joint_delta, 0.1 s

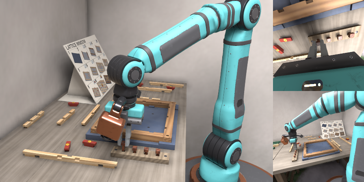R joints -41 -3 114 0 68 -42, 474 361 849, 0 0 -100, -99 11 0, 13. Camera 398 1089 1264, 5 -95 -32, -100 -7 4

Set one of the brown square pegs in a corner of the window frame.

R525493461500547475487
